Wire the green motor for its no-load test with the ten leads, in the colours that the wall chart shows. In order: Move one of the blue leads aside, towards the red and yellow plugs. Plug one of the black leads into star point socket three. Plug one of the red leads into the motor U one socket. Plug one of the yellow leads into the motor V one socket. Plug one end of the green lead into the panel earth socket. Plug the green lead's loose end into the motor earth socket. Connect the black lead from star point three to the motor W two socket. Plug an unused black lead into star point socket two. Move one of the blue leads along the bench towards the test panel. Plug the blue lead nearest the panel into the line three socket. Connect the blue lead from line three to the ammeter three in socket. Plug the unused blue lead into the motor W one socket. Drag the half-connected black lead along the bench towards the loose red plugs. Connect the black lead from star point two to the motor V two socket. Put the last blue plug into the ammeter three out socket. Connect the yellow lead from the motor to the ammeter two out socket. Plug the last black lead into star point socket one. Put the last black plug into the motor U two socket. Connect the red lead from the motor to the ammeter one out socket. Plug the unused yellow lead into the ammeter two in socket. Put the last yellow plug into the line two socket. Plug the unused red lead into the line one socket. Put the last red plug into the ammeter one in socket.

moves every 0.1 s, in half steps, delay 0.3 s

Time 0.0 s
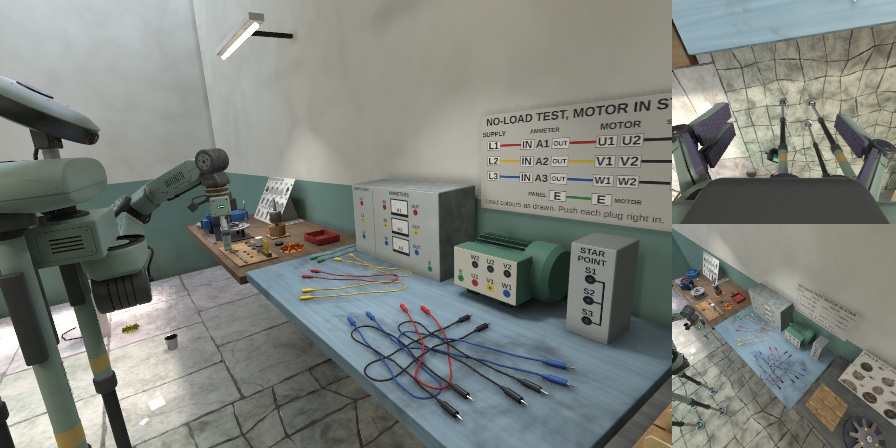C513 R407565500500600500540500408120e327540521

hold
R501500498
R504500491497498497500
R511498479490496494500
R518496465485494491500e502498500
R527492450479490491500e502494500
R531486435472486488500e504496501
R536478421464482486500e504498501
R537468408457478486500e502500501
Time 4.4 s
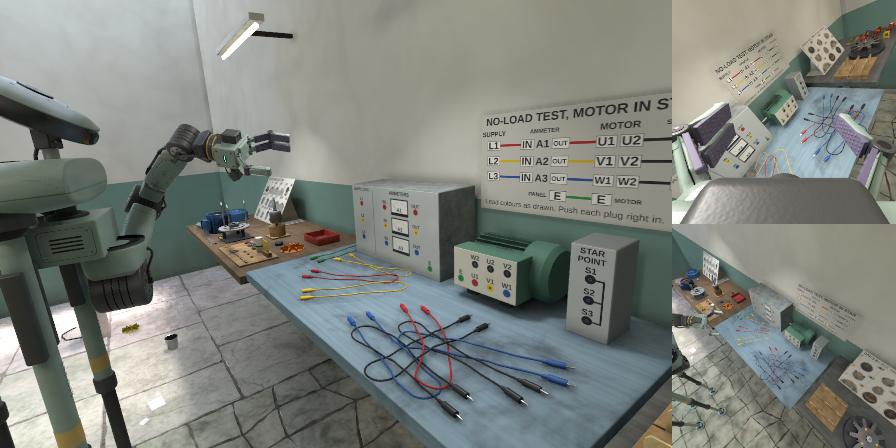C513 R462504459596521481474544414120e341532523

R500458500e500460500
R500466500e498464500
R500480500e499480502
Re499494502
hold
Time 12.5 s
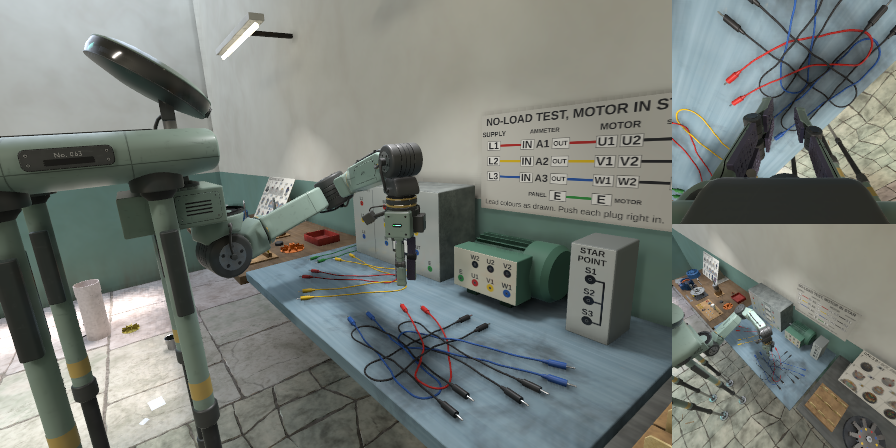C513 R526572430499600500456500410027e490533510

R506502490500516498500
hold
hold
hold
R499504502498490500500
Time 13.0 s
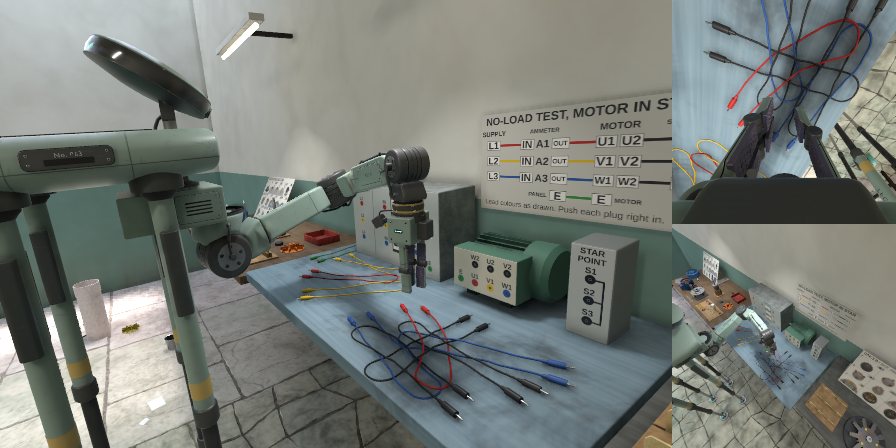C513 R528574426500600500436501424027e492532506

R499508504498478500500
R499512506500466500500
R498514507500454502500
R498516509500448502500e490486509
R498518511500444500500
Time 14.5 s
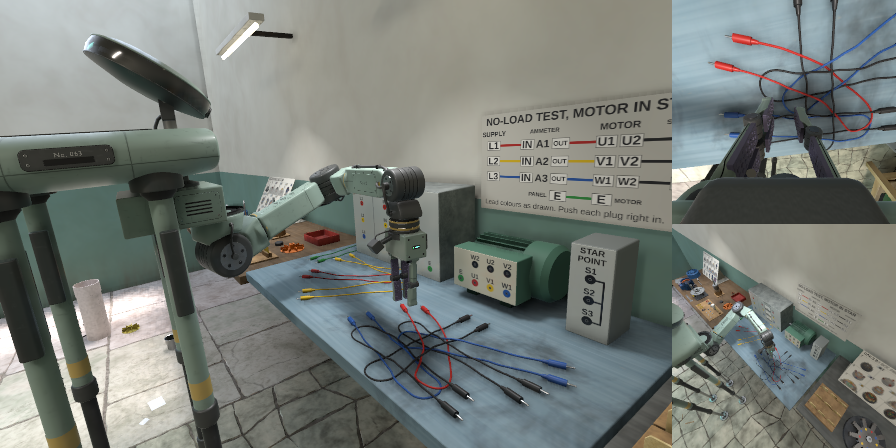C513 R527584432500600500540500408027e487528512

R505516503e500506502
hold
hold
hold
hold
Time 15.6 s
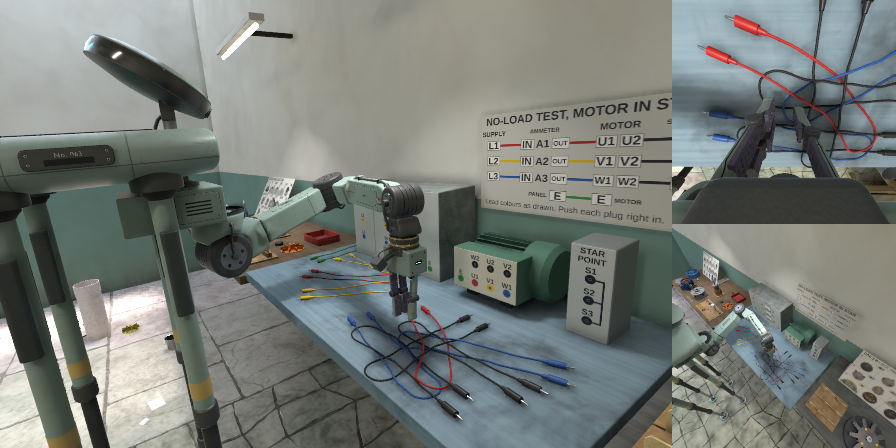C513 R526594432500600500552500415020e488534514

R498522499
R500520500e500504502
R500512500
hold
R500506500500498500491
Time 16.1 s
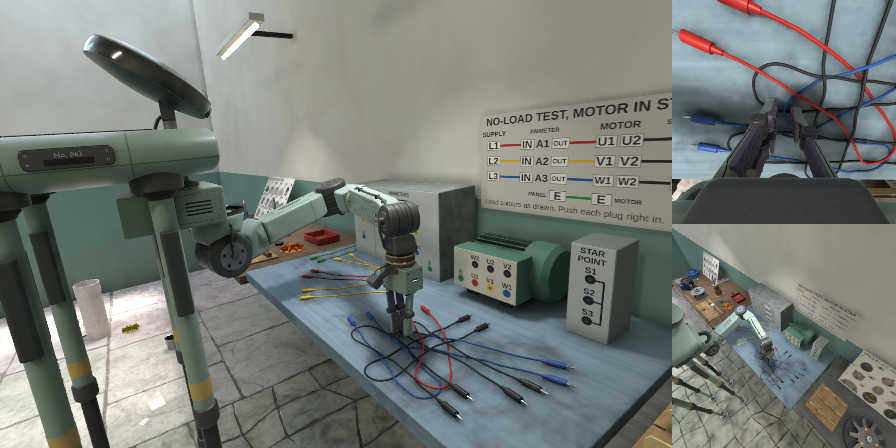C513 R524602431500600500552500415018e489538514

R500506500500498500491
R500506500500500500491
R500506502500500500493
R497504505500500502492
hold
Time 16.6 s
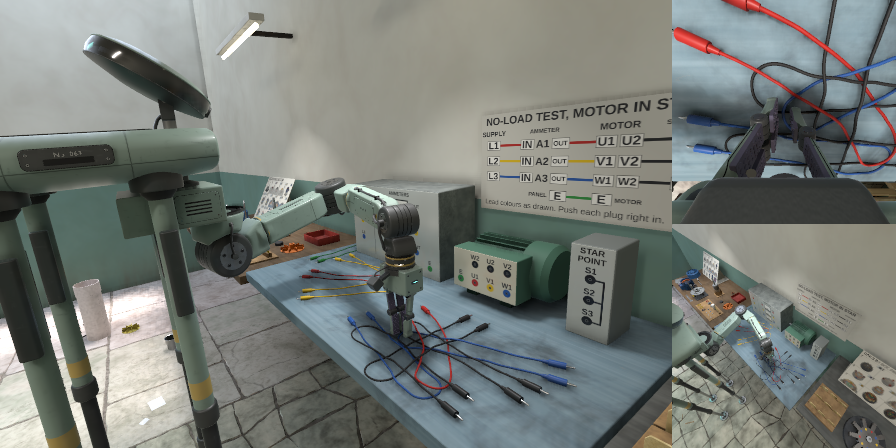C513 R524603430500600499553499415012e489538514

hold
R499504502502500500500
hold
hold
hold
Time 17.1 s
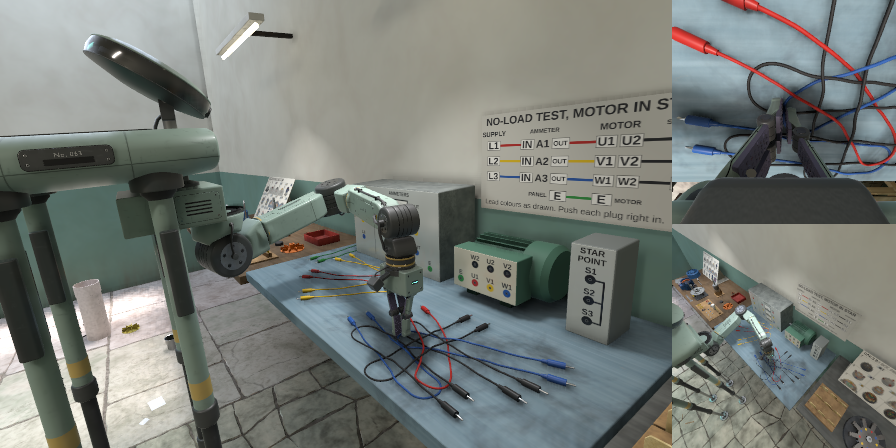C513 R524603430500600499553499415003e489538514

hold
hold
R497490513
R494478524
R491478537
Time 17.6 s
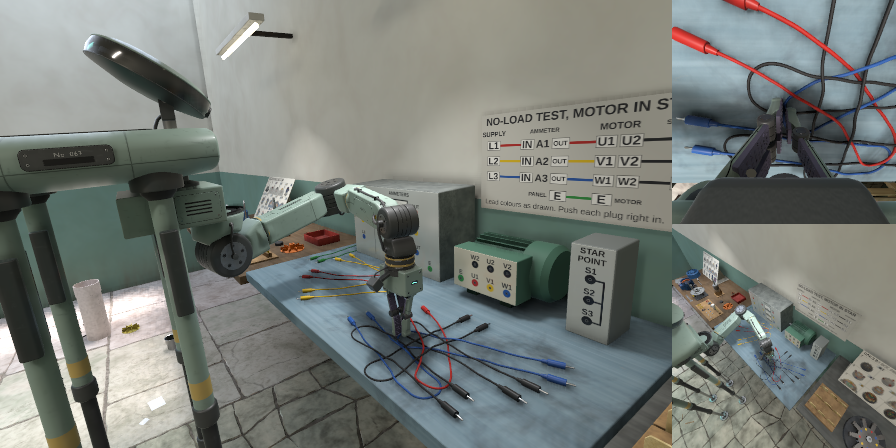C513 R524603430501600499553499415003e489538514

R489486548
R486496559e459498543
R485500563e454500546
R481500566e448500548
R481500564
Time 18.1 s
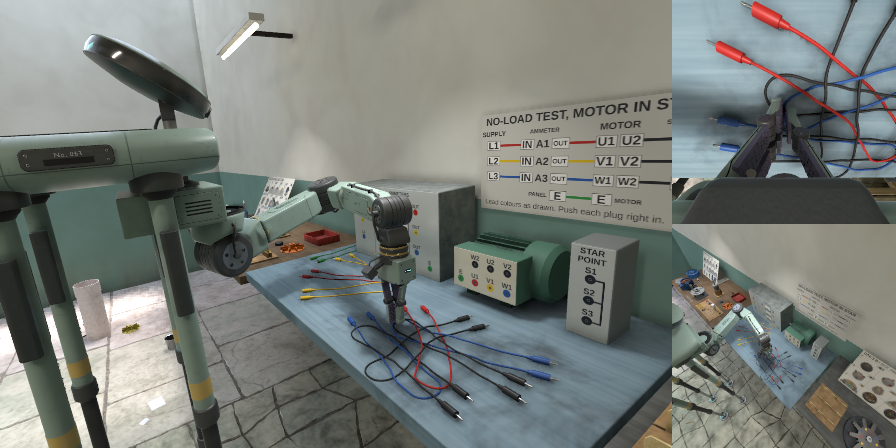C513 R522599439501600499553499415003e484537520

R478500563
R476500563
R476500563
R474500562e441504535
R474500560e440500531
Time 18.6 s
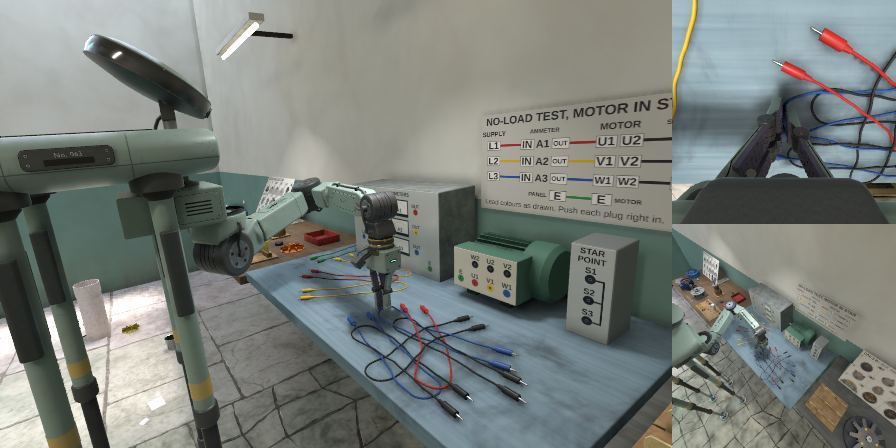C513 R517599455501600499553499415003e470538533

R474500562e437504530
R475500560e440506525
R478500555
R482500544502500501500
R486500528
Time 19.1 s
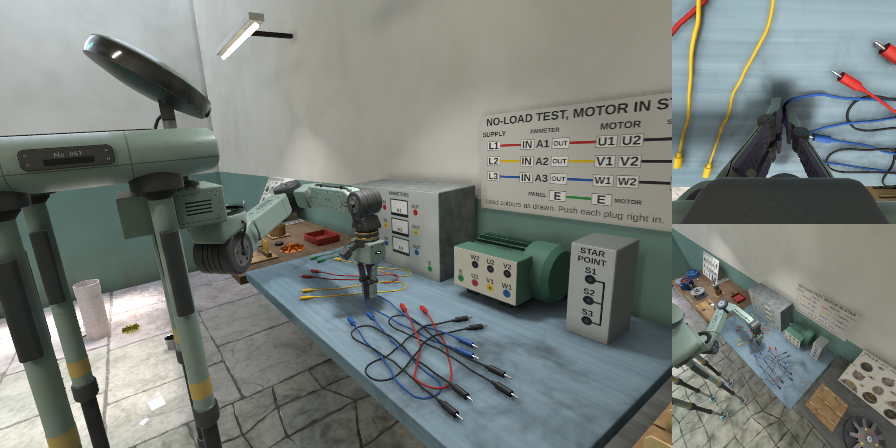C513 R509599474501600499553499415003e453540543

R493502514
hold
R500500500
hold
R499500504
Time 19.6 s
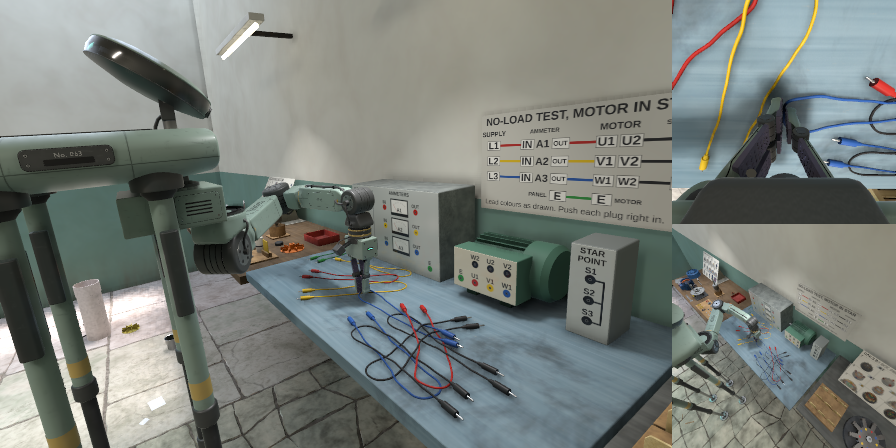C513 R506599483500600500552500415003e442541547

R489500521
R477500541
R469498557
R465498568e417510516
R462500571e416508510
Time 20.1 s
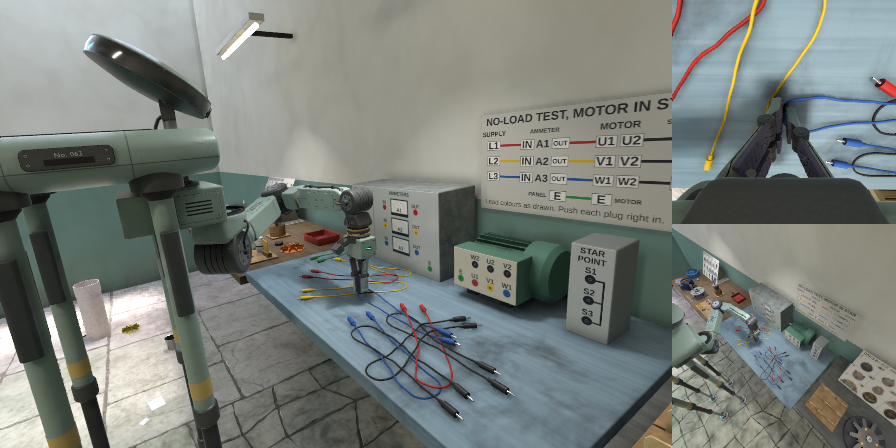C513 R505599484500600500553500415003e441542547

R460500572e419510505
R461498569e424512502
R468498561e436512499
R475500547e450508498
R483500531e468502497
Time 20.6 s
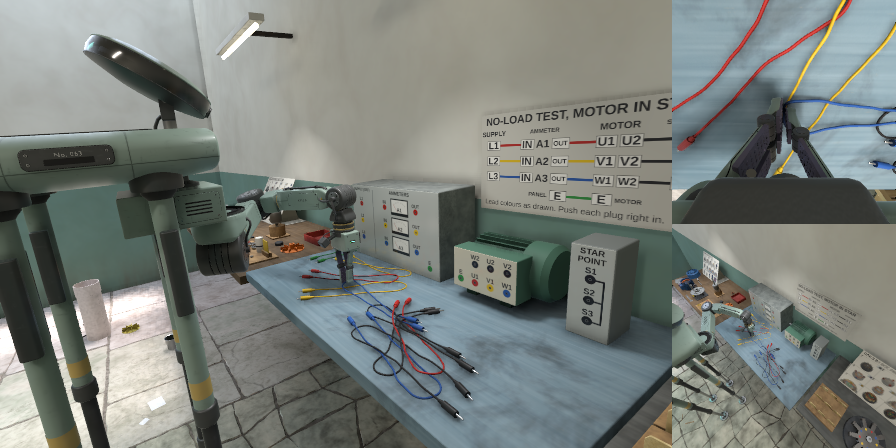C513 R494599504501600500552500415003e419545551

R492500516
hold
hold
hold
hold
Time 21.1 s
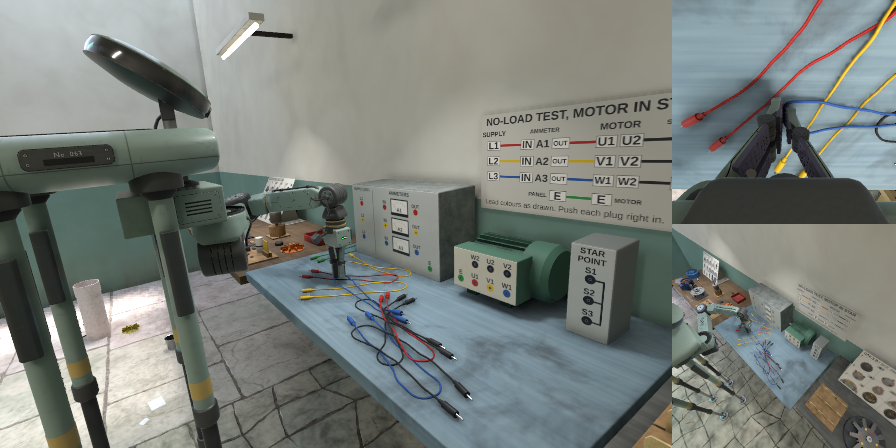C513 R489599513500600500552500415003e407547550

R501508498
R503516495
R503518495
R501514498500500500523
R500508498
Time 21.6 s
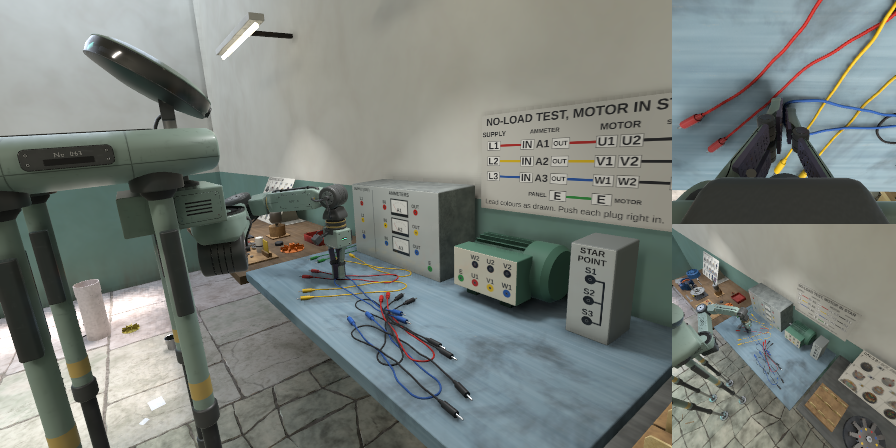C513 R490600513500600500553500415003e408547550

hold
hold
hold
hold
hold
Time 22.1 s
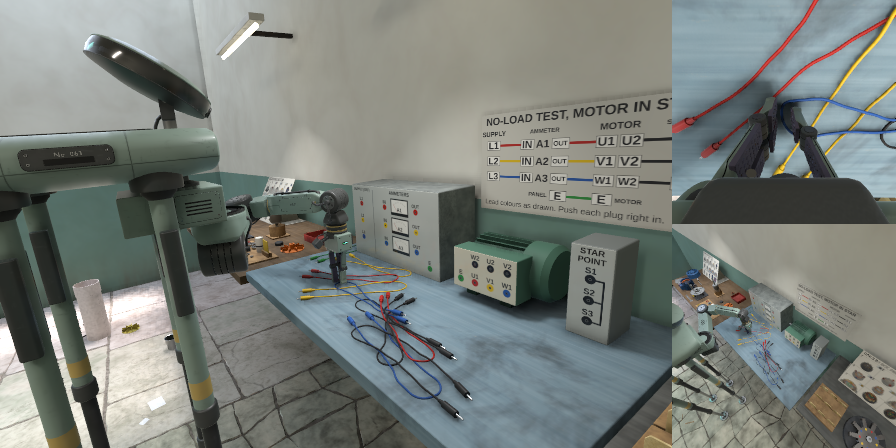C513 R490602513500600500553500415018e408549551

hold
R502478500
R505454497
R515440484500500498500
R529442468501500498500e544458495
R555460445503500495500e573460496
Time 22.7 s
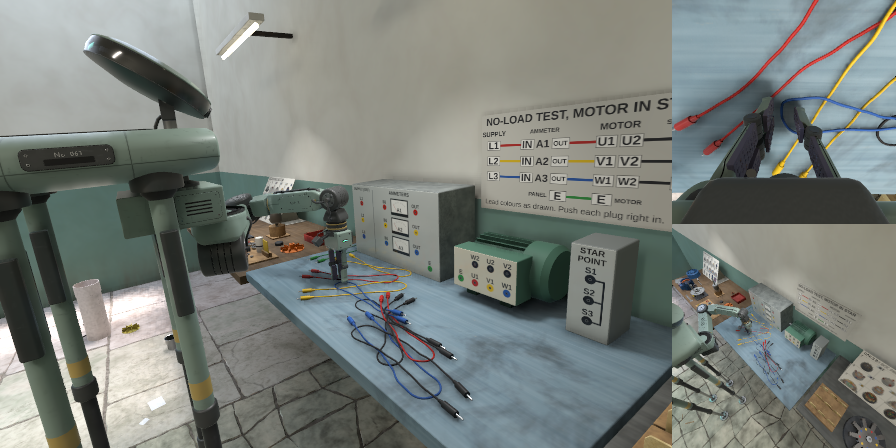C513 R490599512500600500553500415026e408548551

R577478426502500493500e603464491
R585488417504500493500e616466484
R584490416506500492500e617466473
R587488411504500491500e615470466
R586488413504500491500e609474459
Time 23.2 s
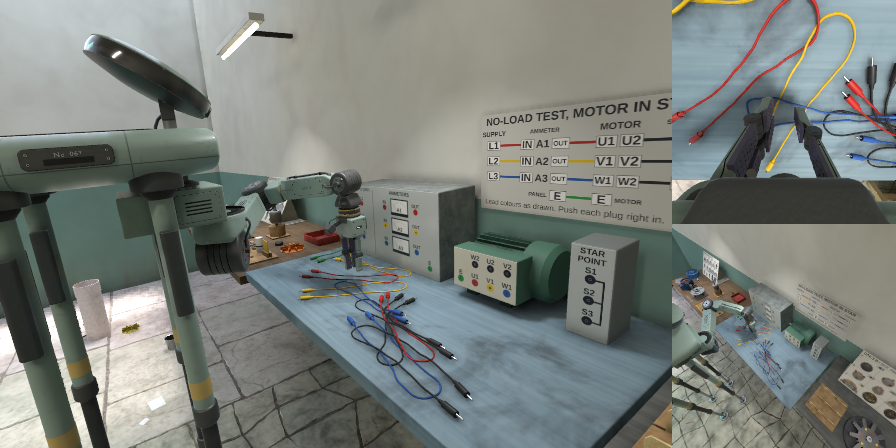C513 R502588501504600502553500415026e425538549

R581488420504500491500e600476453
R575492426504500491500e589480451
R562502444502500493500e570492458
R549512465502500493500e547502472
R532522486e524508488
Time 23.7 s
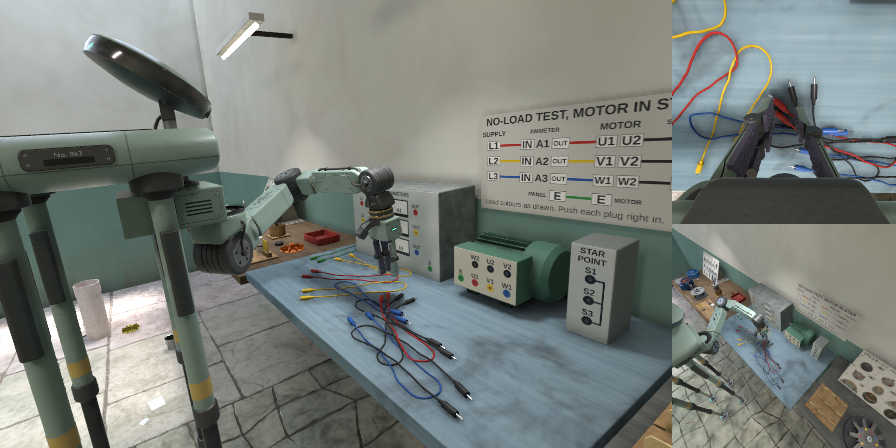C513 R526585476511599507553500415026e456530539

R516526500
R508516506
R503506503
hold
hold
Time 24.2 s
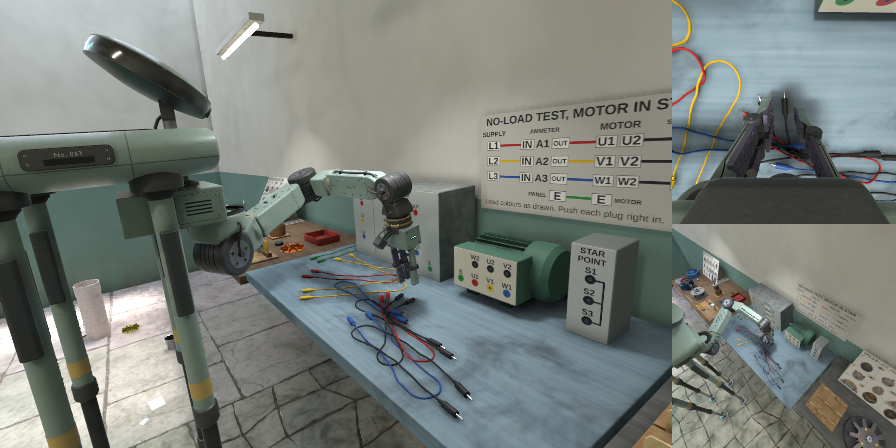C513 R536589469514599509553500415026e467530532

hold
R492516494
R485534487500496500500
R482544486
R485542487500496502500
R489536490e504508501
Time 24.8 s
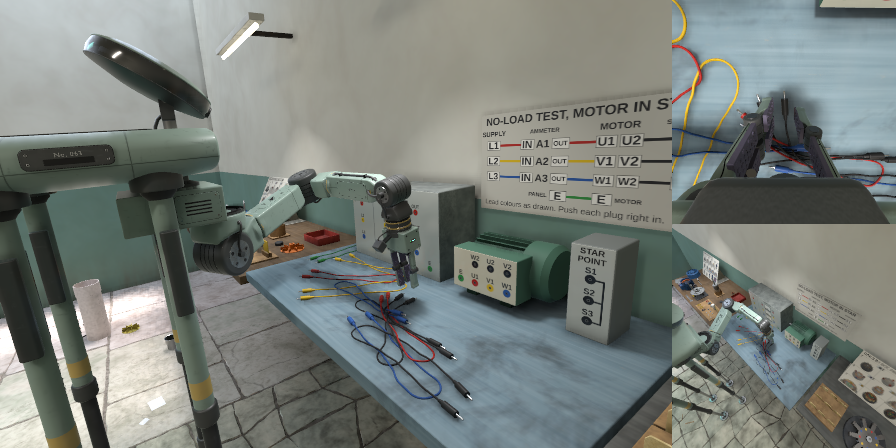C513 R535592469514599509553500415026e468531532

R495530495498498500500
R498524499
R498520499500500500500
R500512498
R500510500500500500474
